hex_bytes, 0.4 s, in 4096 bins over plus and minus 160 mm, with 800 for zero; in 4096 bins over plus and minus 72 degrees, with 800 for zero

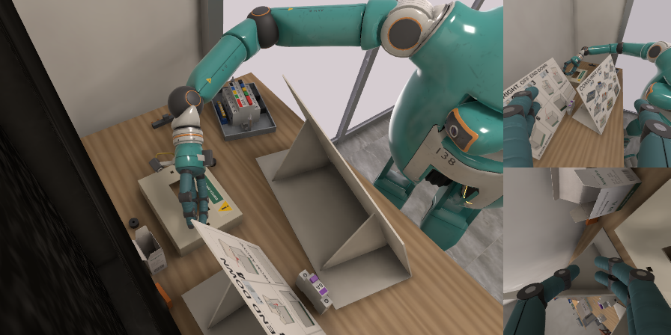R -70 617 356, 13 48 -87, 17 85 50, 20, tips 0 -19 146, 12 18 147, -12 18 147. L 424 326 158, -71 40 58, 63 0 78, 126, tips 0 75 145, 12 -74 147, -12 -74 147. Base. Camera 739, 5 78 62, 100 -7 0

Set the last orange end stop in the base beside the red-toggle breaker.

92874BA7E7458EF9F3D80800800800800800800800800800800800800800800800000800800800800800800800800800800800800
